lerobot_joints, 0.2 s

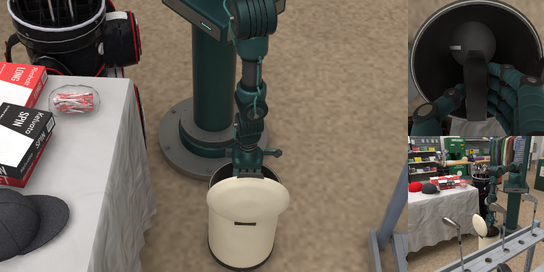R joints -61 83 96 0 -3 14, 265 451 395, 3 5 -100, 68 73 6, 25, tips 0 -22 144, 35 22 146, 12 21 146, -12 21 146, -35 21 146. Camera 1123 1219 1885, -44 -50 -75, -75 66 0
{"j1.pos": -61.5, "j2.pos": 83.3, "j3.pos": 96.4, "j4.pos": 0.1, "j5.pos": -3.2, "j6.pos": 14.2, "grip.pos": 20, "thumb_x.pos": 0.0, "thumb_y.pos": -22.0, "thumb_z.pos": 144.2, "index_x.pos": 34.5, "index_y.pos": 21.6, "index_z.pos": 146.5, "middle_x.pos": 11.5, "middle_y.pos": 21.4, "middle_z.pos": 146.5, "ring_x.pos": -11.5, "ring_y.pos": 21.3, "ring_z.pos": 146.5, "little_x.pos": -34.5, "little_y.pos": 21.0, "little_z.pos": 146.2}

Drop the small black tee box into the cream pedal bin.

{"j1.pos": -61.4, "j2.pos": 89.4, "j3.pos": 90.0, "j4.pos": 0.1, "j5.pos": -3.2, "j6.pos": 14.4, "grip.pos": 8, "thumb_x.pos": 0.0, "thumb_y.pos": -10.2, "thumb_z.pos": 140.5, "index_x.pos": 34.5, "index_y.pos": 16.0, "index_z.pos": 144.5, "middle_x.pos": 11.5, "middle_y.pos": 15.9, "middle_z.pos": 144.5, "ring_x.pos": -11.5, "ring_y.pos": 15.8, "ring_z.pos": 144.5, "little_x.pos": -34.5, "little_y.pos": 15.6, "little_z.pos": 144.5}
